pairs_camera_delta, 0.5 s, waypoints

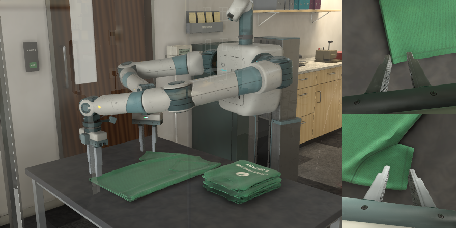R -101 156 1791, 1 97 23, -97 -5 24, 43. L -291 222 1536, 2 97 23, 67 16 -73, 35. Base. Camera 610, -2 -97 -23

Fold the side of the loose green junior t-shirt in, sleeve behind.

R: position x=+0 y=+23 z=+6 rotation rx=+0.0 ry=+0.1 rz=+0.0 | L: position x=+0 y=+25 z=+4 rotation rx=+0.0 ry=+0.0 rz=+0.1 | base forward=+0 left=+0 turn_left=+0.0
